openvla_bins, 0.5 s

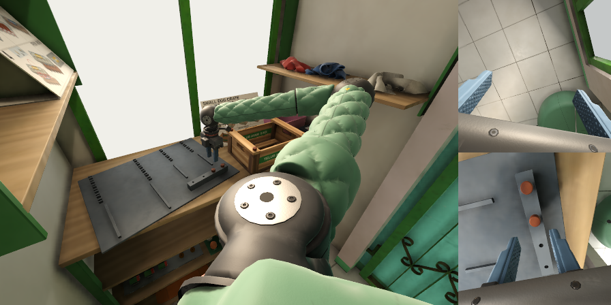R -80 21 911, -1 83 56, 67 42 -62, 40. L -530 732 7, -11 89 44, 7 -44 90, 110. Base. Head -72 34. Camera 661, 0 -83 -56

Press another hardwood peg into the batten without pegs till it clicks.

127 166 153 142 137 115 86 128 128 128 128 128 128 255 128 128 128 128 128
